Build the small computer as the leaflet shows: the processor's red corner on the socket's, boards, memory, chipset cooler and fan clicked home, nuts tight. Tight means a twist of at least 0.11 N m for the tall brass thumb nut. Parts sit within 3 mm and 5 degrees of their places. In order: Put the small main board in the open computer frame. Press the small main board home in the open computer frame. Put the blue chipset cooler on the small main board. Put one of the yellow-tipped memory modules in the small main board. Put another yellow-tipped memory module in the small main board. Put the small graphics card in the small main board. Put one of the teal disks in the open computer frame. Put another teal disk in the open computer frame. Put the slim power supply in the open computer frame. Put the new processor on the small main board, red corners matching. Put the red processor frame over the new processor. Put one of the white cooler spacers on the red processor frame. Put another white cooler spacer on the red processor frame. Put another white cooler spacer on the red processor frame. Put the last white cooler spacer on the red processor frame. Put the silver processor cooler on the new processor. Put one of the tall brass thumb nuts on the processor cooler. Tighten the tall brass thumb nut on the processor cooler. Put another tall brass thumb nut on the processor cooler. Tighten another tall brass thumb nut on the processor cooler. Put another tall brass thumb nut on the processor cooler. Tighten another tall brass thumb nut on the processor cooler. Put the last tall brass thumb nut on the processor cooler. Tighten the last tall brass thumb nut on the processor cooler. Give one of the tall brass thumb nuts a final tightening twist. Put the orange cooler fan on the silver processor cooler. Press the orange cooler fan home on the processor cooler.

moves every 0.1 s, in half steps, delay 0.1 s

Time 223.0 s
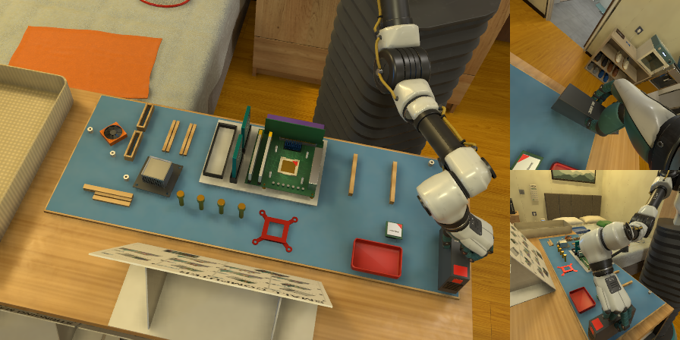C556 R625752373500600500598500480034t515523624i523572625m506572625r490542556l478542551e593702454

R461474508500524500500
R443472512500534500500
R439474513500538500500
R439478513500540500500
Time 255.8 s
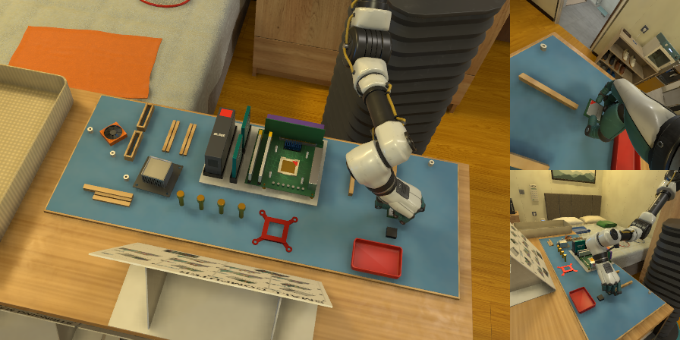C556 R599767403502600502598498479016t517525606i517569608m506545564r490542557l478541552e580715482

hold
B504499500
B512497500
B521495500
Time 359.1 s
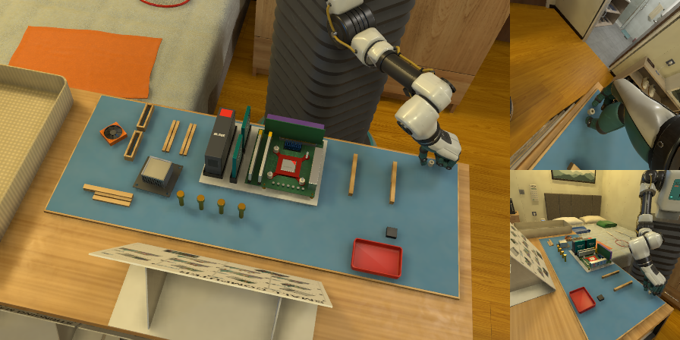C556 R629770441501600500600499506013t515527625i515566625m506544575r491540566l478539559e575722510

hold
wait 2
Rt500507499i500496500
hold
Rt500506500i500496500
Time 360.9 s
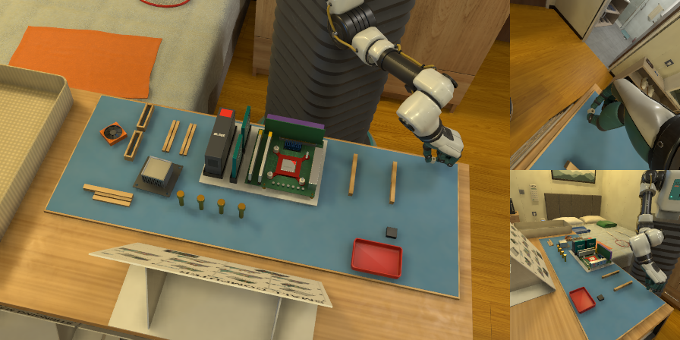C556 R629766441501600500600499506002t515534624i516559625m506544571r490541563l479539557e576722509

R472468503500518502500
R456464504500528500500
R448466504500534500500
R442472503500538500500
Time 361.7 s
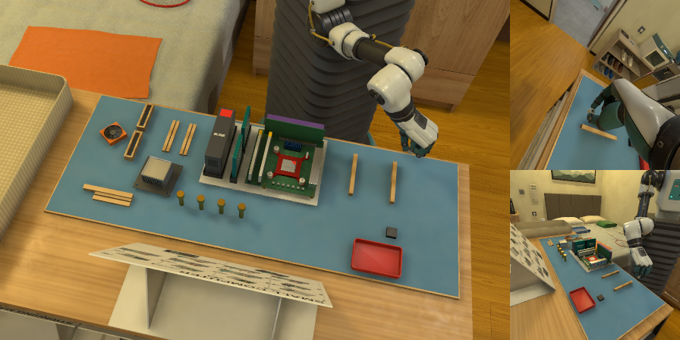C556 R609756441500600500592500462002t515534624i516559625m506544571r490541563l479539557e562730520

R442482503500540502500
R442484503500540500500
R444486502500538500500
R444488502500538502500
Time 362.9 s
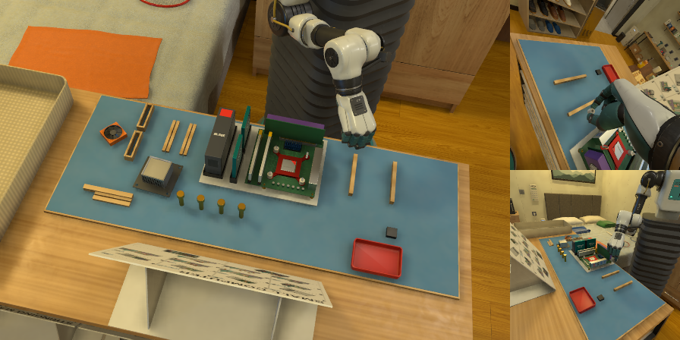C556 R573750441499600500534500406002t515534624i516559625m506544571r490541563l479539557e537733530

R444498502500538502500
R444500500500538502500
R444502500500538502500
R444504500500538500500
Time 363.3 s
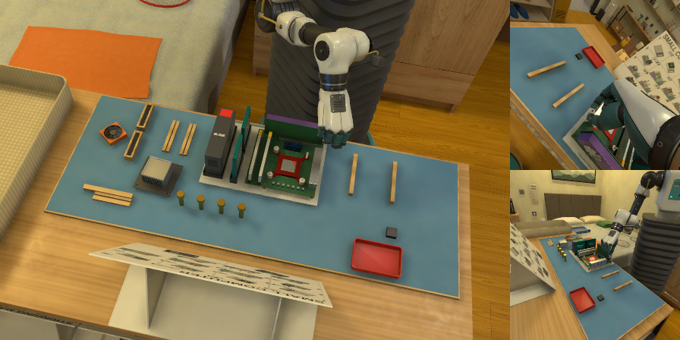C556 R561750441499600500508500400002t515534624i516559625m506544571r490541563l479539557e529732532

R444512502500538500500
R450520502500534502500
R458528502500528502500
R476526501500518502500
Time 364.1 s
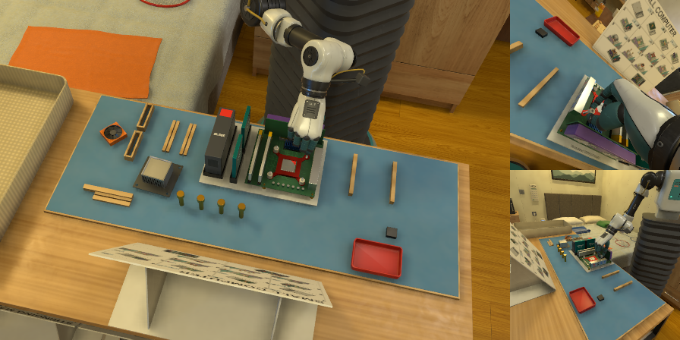C556 R549757441499600501480501402002t515534624i516559625m506544571r490541563l479539557e521730534

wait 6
R504498500
hold
hold
hold
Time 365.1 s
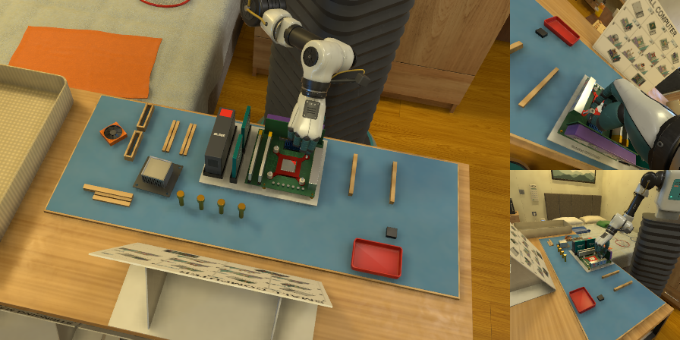C556 R549757441499600501480501402002t515534624i516559625m506544571r490541563l479539557e521731534

R504498500
R504502498
R504504498498500498500
R504508500
R502508500502500500500
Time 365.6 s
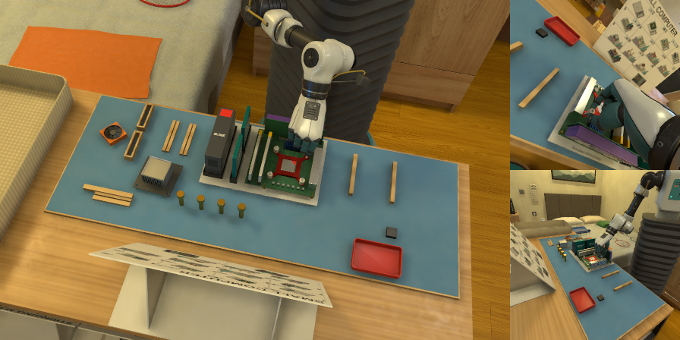C556 R549758440500600500480500402002t515534624i516559625m506544571r490541563l479539557e522731535

R502508500508500500500
R502508498512500497500
R502508498514500497500
R502508498512500497500
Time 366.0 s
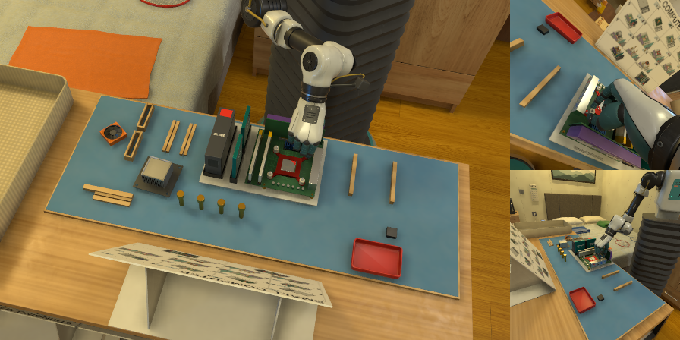C556 R549761440501600506480506402002t515535624i516559625m506544571r490541563l479539557e522730532

R502508498510500498500
R502508498508500498500
R502508500506500500500
R502506500
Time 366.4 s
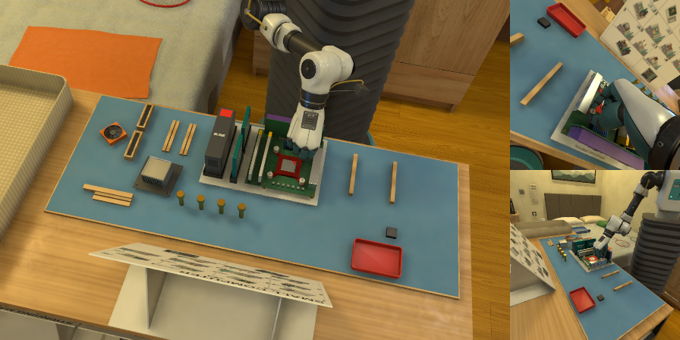C556 R550763440502599513480513403002t515534624i516559625m506544571r490541563l479539557e522730529

hold
hold
hold
Rt500501500i500499500
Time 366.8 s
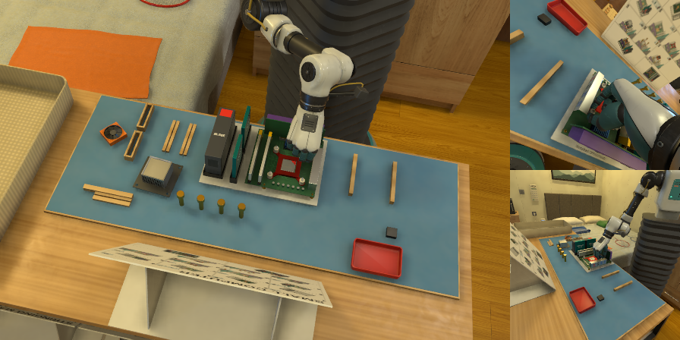C556 R550764440502599514480514403002t515535624i516559625m506544571r490541563l479539557e522730529

Rt500499500i500499500
Rt500498500i500502500
hold
R502488500
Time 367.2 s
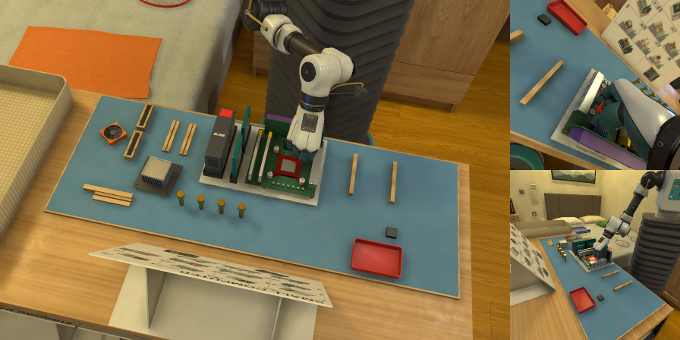C556 R550764440502599514480514403004t515533624i516559625m506544571r490541563l479539557e522730529

R502470502t500499500m500500501r500500501l500500501
R502450500m500500502r500500502l500500502
R502434500
R502434500
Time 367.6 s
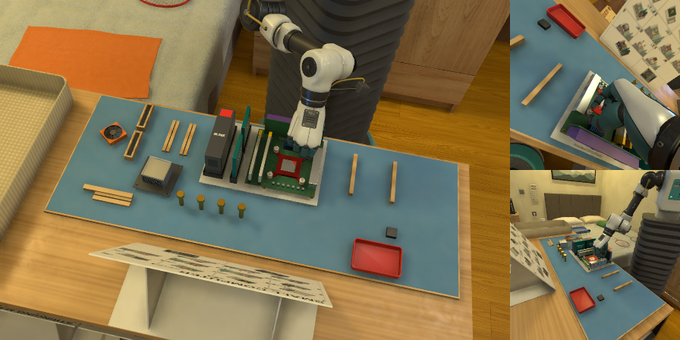C556 R550755440502599514480514403006t515532624i516561625m506544573r490541565l478539558e520729526

R502446502i499501500m500500501r500499501l501500501
R502464502
R502478500
R502488500
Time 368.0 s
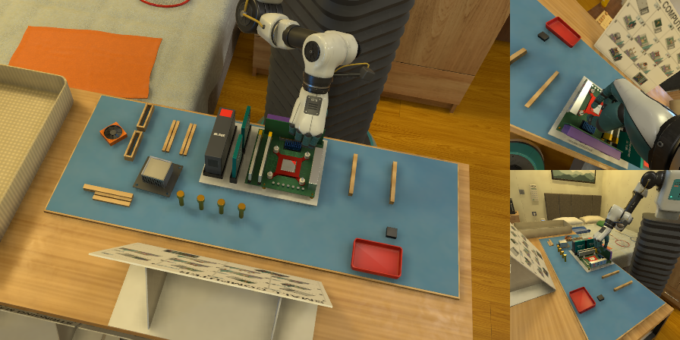C556 R549747440502599513480514403006t515532624i515562625m506544574r490540566l479539559e518727522

hold
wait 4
Rt500499500i500502501m500500501
Rt500490502i500513503m500501511
Rt500474502i503528502m499510532
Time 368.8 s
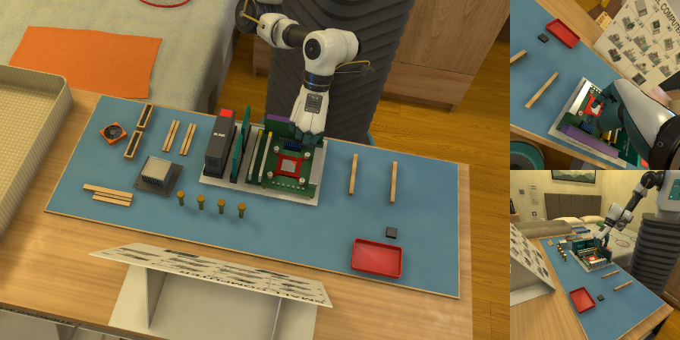C556 R549747440502599514480514403008t515531624i515563626m506544575r490540566l479539559e518727522

Rt500463499i506535499m498539546
Rt501467497i505530496m501559537
Ri506517496m501545517
Rt500491498m502526502
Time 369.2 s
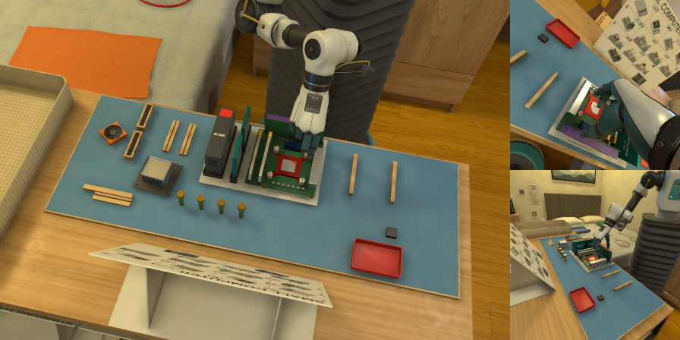C556 R549747440502599514480514403088t515493624i521602625m505590625r490540566l479539559e518727522

Rm501510500
hold
R488492495500506500500t500511501i500485501m500488500
R463482482498518500500m500488500
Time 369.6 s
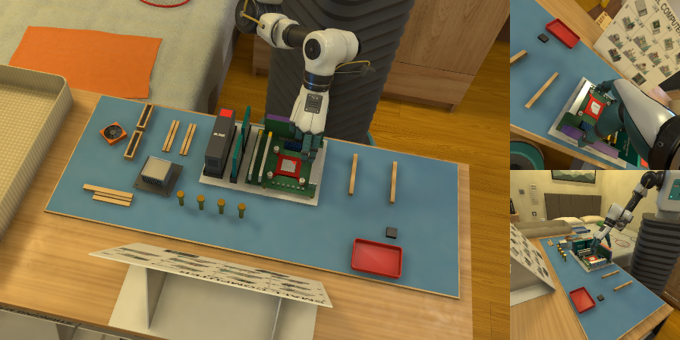C556 R549747440502599514480514403096t515488623i524605624m507606625r490540566l479539559e517726522

R439476471498528500500t500513501i500492501m500489500
R424478465498534500500t500505500i500497500m500495500
R420482465498538500500t500504501i500496501m500498500
R422484465496538502500t500516500i499489500m500492499r500500498l500500499
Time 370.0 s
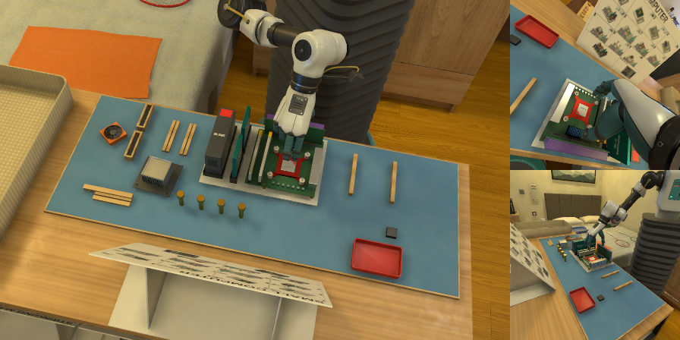C556 R536743433505599512461513409075t515502624i524592625m506591625r490540566l479539559e501715515

R423486467496538502500t500507500i500497500m500497500r501500500l500499500
R425488469496536502500t501516499i500494500m500492499r500501498l500500498
R425490473496538502500t500492500i501506500m500503501r500500501l500500501
R425492475498538504500i500505500m500504500
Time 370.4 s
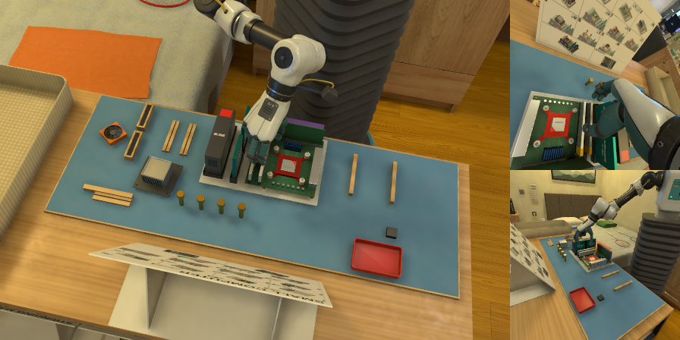C556 R520741426507599508438510422054t516515625i523584626m506585625r490541564l479539558e491704510

R427492479498538504500
R429492483498536504500t500495499r500500501
R429494487498536504500
R430496491498538502500
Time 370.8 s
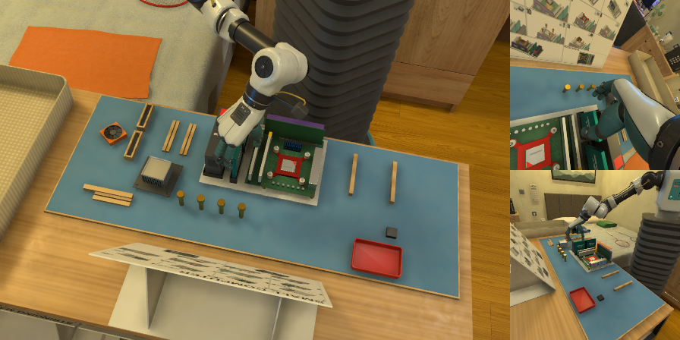C556 R505740422506600505419508442071t515504625i523590626m507590625r490540566l478539560e487697507

R432496493496538502500
R434498497498536504500
R434500501498538504500
R434502505500538504500
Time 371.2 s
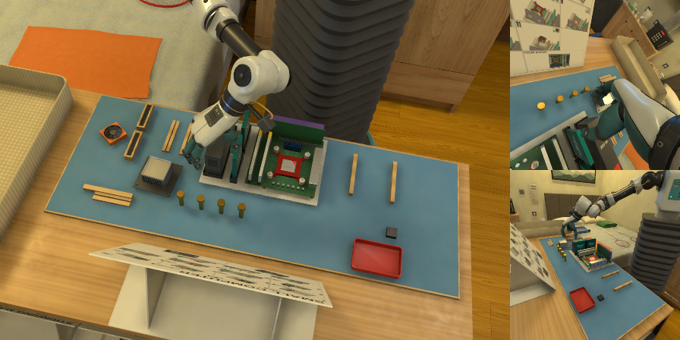C556 R490740420506600502406506465072t515503624i523590626m507590625r490540566l478539560e485693505

R436504509500536504500
R436508511500536504500
R439510515498538504500
R439514517498538504500
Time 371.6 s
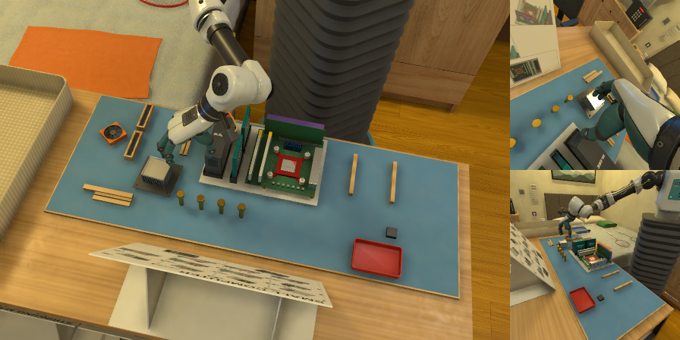C556 R476742421504600501400504491072t515503624i523590626m507590625r490540566l478539560e485692504

R439520519500538504500
R441530519500538504500
R449540516500532504500
R463548514500524504500
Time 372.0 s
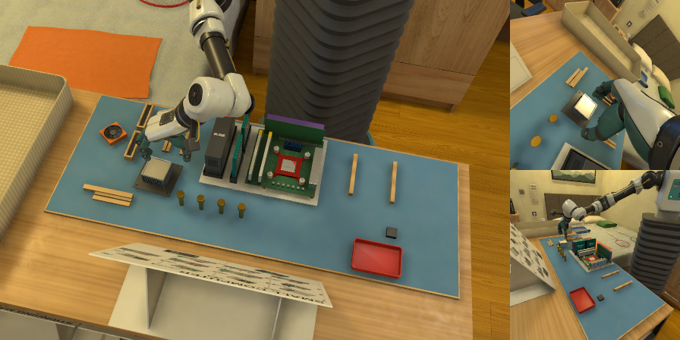C556 R463748424502600499402502518072t515503624i523590626m507590625r490540566l478539560e490696502

R480542511500514504500
R494526506
R500510504
R502500502500500500500
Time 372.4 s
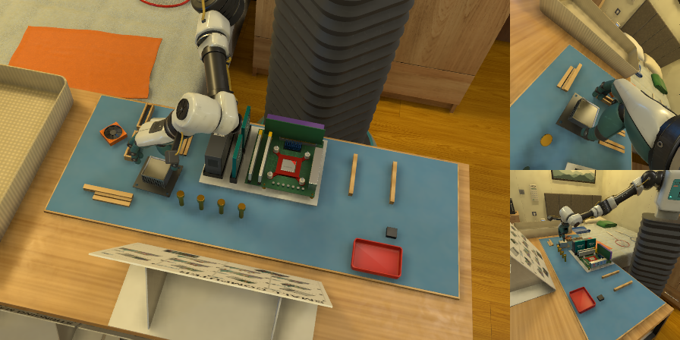C556 R459756425500600500404500527072t515503624i523590626m507590625r490540566l478539560e494700500

hold
hold
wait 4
R502494504
hold
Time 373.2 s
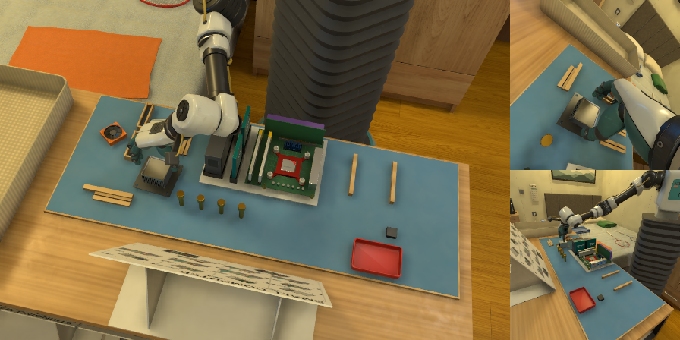C556 R459756425500600500404500527072t515503624i523590626m507590625r490540566l478539560e495700500

hold
hold
R500516504
R498532506500502500500
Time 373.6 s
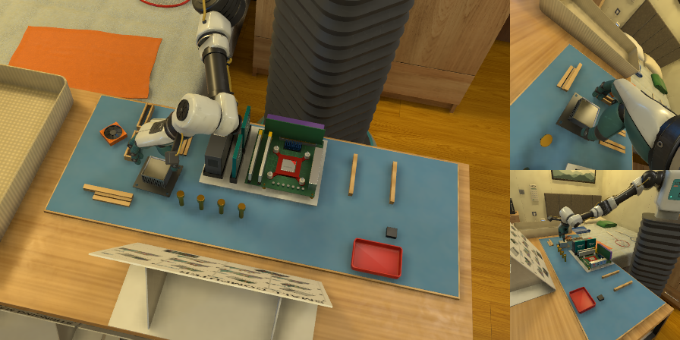C556 R459756425500600500404500527072t515503624i523590626m507590625r490540566l478539560e495700500

R500534506
R502522504
R502512504
R502506502
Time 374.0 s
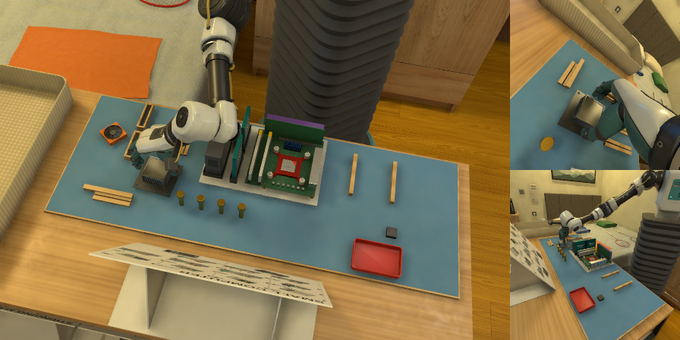C556 R459763426500600500404500528072t515503624i523590626m507590625r490540566l478539560e498703499

R502500502
hold
hold
hold
hold
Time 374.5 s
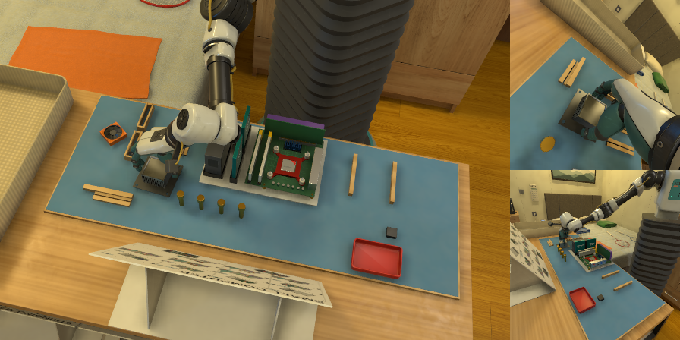C556 R459764426500600500404500528072t515503624i523590626m507590625r490540566l478539560e499703499

Rt500506500i500496500m500495500
hold
Rt500506500i500496500m500495500
Rt500505500i500496500m500495500
Rt500505500i500496500m500495500
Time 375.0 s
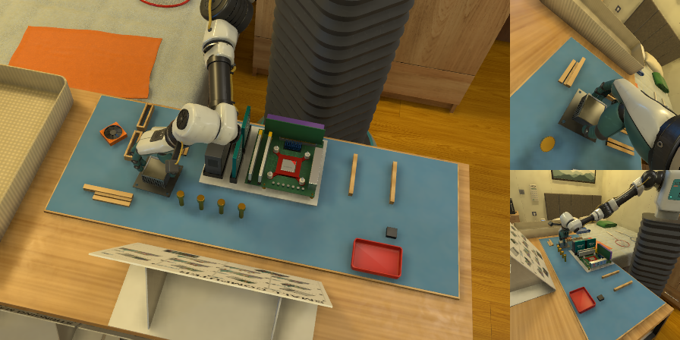C556 R459764426500600500404500528060t515510624i523585626m506584625r490540566l478539560e499703499

Rt500505500i500496500m500495500
Rt500499500i500495500m500495500
Rt500499500i500495500m500499500
Ri500499500
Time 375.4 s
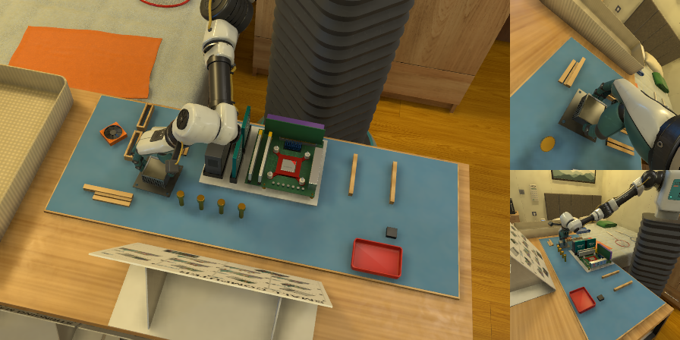C556 R459764426500600500404500528055t515511624i523580626m506580625r490540566l478539560e499703499

Rt500507500i500498500m500497500r500500499l500500499
Rt501514499i500495499m500494499r500500497l501500497
Rt501519498i499492499m500491498
R502490502i499492499r500500497l501501497
R502478502t501518498i499490499m499490498r500500497l501501497
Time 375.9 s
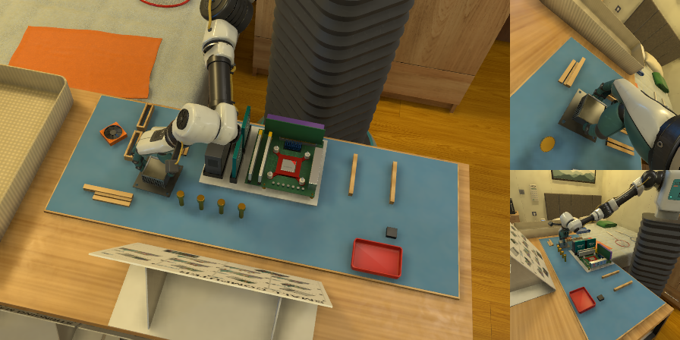C556 R459764426500600500404500528051t515513624i523580625m507580625r490540563l479539557e499703499

R500474502r500500497
Rr500500497l500500498
R502490504m500491498r500500497l500500498
hold
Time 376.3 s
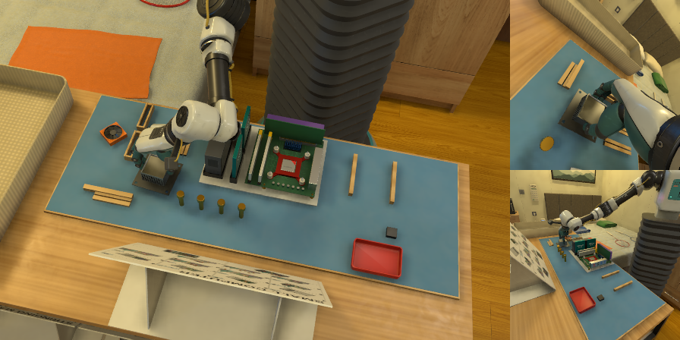C556 R459761426500600500404500528051t515513625i523579625m506579625r490540560l479540554e497702500

Rr500501498l500501498
R502490502
R504472500500498500500
R506450494500492500500r499501499l500501499
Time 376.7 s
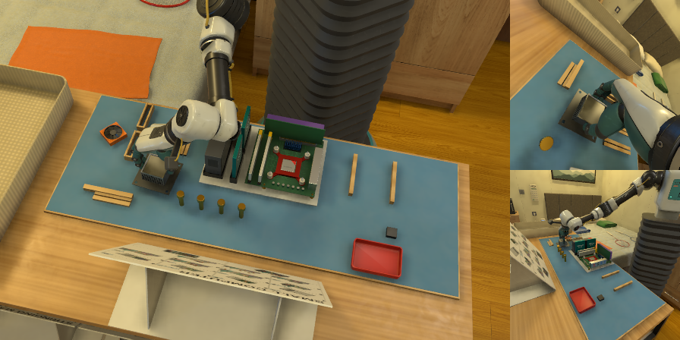C556 R459760426500600500404500528051t515513625i523579625m506579625r490541557l479541552e496701500

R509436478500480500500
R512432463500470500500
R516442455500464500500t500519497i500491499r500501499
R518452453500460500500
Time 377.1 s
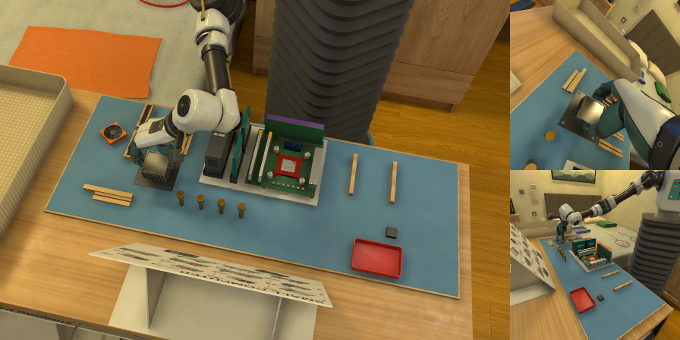C556 R460749420500600500401500512051t515513625i523579625m506579625r490542557l478542551e493697499

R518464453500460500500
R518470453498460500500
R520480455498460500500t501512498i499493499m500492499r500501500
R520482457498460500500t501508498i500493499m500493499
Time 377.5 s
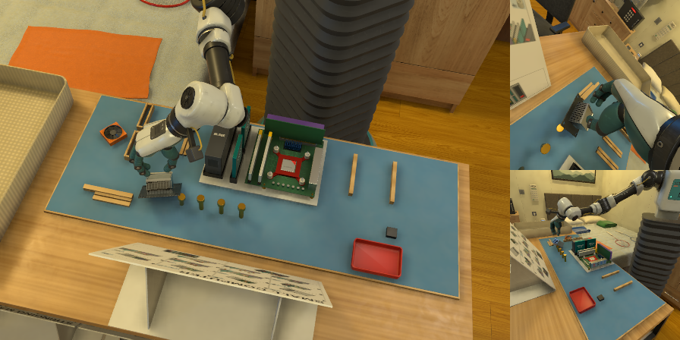C556 R464742410500600500401500484024t515531622i523570624m506570623r490542556l478542551e495696496

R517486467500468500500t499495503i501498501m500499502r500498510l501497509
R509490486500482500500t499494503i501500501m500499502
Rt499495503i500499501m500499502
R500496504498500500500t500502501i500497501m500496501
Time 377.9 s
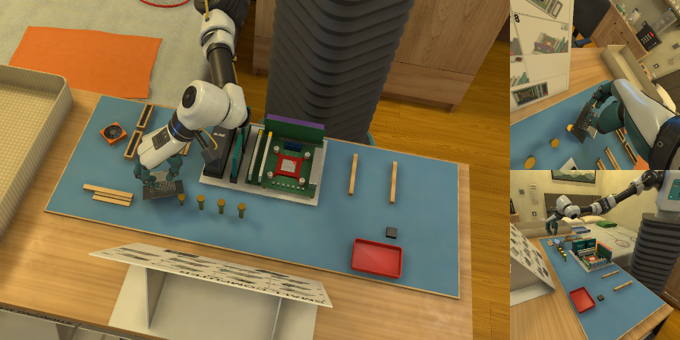C556 R466740404500600500406500465022t515530624i524567625m506566625r490540565l479539559e496696495

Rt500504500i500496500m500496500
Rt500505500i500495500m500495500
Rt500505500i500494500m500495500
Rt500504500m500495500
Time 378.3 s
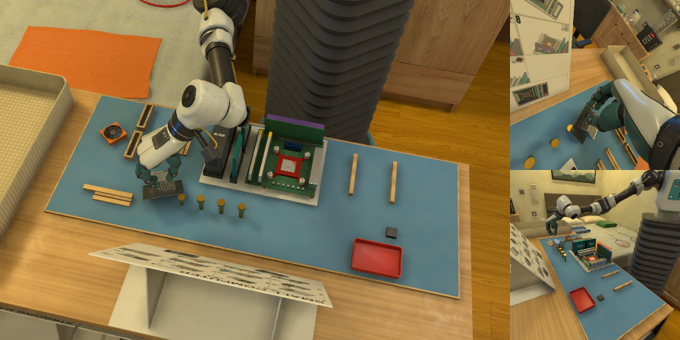C556 R466740404500600500406500466012t515534624i524561625m506561625r490540566l479539560e495696495

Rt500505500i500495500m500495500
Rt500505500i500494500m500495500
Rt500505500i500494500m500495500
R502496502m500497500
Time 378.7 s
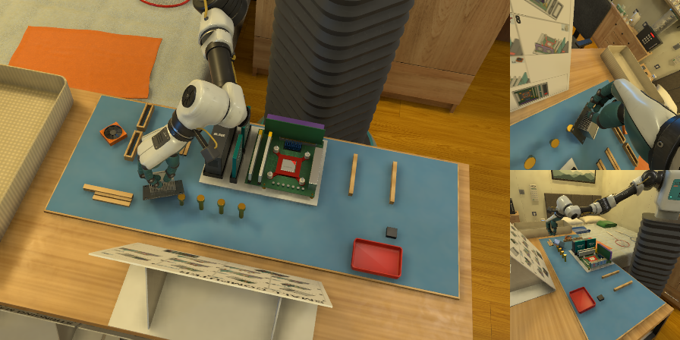C556 R466740404500600500406500466000t515539625i524555626m506554626r490540566l479539560e495696495

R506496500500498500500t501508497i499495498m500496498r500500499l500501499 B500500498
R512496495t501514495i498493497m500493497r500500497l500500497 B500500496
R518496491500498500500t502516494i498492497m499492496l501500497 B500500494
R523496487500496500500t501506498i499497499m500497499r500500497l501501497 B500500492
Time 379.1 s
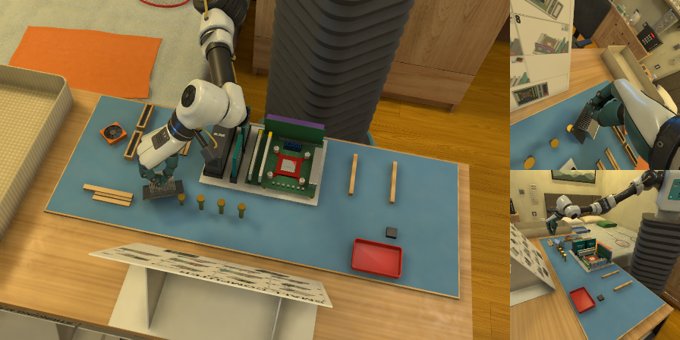C556 R466740404501600500406500466000t515544624i524551625m506551625r490540564l479539558e497697495

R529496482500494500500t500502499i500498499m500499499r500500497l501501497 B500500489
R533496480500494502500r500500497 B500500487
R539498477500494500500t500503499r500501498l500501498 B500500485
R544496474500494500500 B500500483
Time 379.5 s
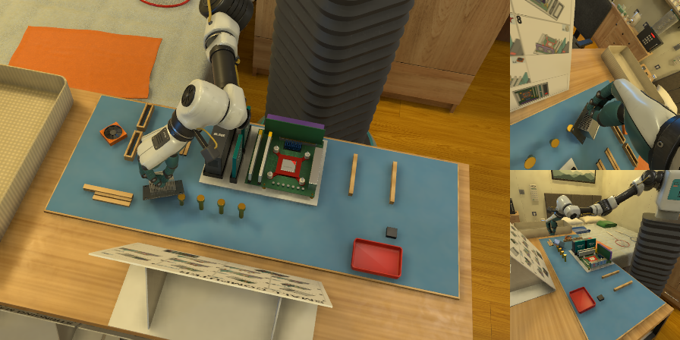C556 R466740404500600500406500465000t515543624i524551625m506551625r490540561l479540555e501699494

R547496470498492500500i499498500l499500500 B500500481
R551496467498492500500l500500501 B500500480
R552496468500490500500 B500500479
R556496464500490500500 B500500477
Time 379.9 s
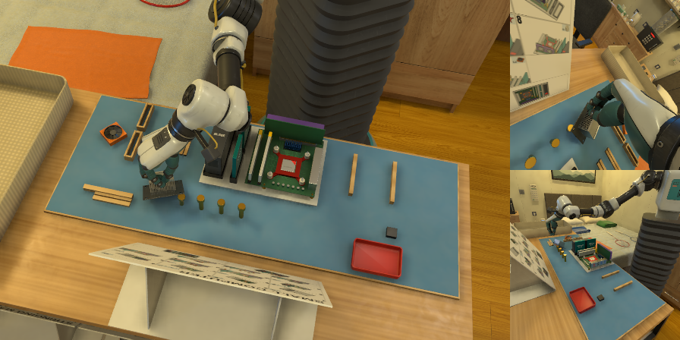C556 R466740404501600500406501466000t515543624i524552626m506551625r490541560l478540554e506701493

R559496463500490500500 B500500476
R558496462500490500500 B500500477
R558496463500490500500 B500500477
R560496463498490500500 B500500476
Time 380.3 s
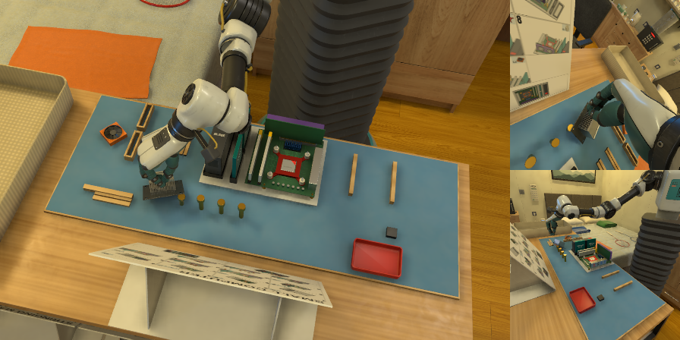C556 R466740404501600500406501465000t515543624i524551626m506551625r490541560l479541555e511700491

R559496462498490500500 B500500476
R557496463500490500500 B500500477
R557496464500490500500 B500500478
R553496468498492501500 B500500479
